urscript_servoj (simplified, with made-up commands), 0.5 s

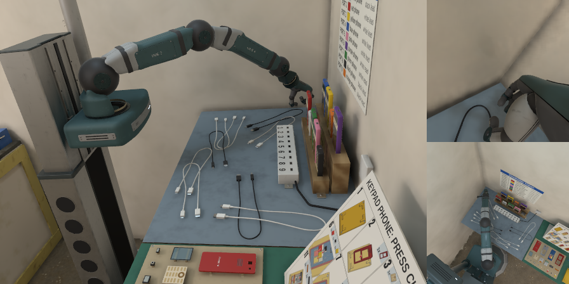R joints -32 73 51 17 16, 700 431 34, -6 16 -98, 94 33 0, 13, tips 17 27 107, 17 67 108, 6 43 74. Torso joints 682. Base. Camera 521 -946 606, -13 88 -46, 99 9 -11
servoj([-0.5617, 1.2826, 0.8914, 0.3039, 0.2863])
rq_move(219)
set_thumb([0.017, 0.027, 0.107])
set_index([0.017, 0.067, 0.108])
set_middle([0.006, 0.043, 0.074])
set_torso([0.682])
set_base([0.000, 0.000, 0.0000])

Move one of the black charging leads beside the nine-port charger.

servoj([-0.5721, 1.4275, 0.6793, 0.3614, 0.2875])
rq_move(247)
set_thumb([0.018, 0.035, 0.104])
set_index([0.019, 0.059, 0.105])
set_middle([0.006, 0.043, 0.073])
set_base([0.000, 0.000, -0.0004])
